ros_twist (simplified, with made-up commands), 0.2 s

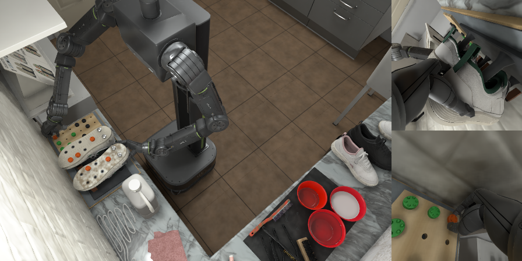R 578 -251 36, 0 0 -100, 96 -29 0, 9, tips 12 24 105, 13 54 107, 5 37 63, -8 34 56, -18 32 50. L 394 96 126, 100 0 7, 0 100 1, 68, tips 14 7 104, 18 -71 106, 4 -76 106, -10 -78 103, -22 -79 90. Base. Camera 463 710 1271, -32 -37 -87, -76 65 0

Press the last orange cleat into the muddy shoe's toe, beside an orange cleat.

right_twist: {linear: {x: -0.001, y: -0.001, z: 0.003}, angular: {x: 0.00, y: 0.00, z: 0.00}}
right_gripper: {position: 0.000}
right_thumb: {thumb_x: 0.003, thumb_y: 0.036, thumb_z: -0.016}
right_index: {index_x: 0.005, index_y: -0.034, index_z: -0.015}
right_middle: {middle_x: 0.000, middle_y: 0.000, middle_z: -0.008}
right_ring: {ring_x: 0.000, ring_y: 0.000, ring_z: -0.016}
right_little: {little_x: 0.001, little_y: 0.003, little_z: -0.007}
left_twist: {linear: {x: 0.000, y: 0.000, z: 0.000}, angular: {x: 0.00, y: 0.00, z: 0.00}}
left_gripper: {position: 0.053}
left_thumb: {thumb_x: 0.000, thumb_y: 0.000, thumb_z: 0.000}
left_index: {index_x: 0.000, index_y: 0.000, index_z: 0.000}
left_middle: {middle_x: 0.000, middle_y: 0.000, middle_z: 0.000}
left_ring: {ring_x: 0.000, ring_y: 0.000, ring_z: 0.000}
left_little: {little_x: 0.000, little_y: 0.000, little_z: 0.000}
cmd_vel: {linear: {x: 0.000, y: 0.000}, angular: {z: 0.00}}
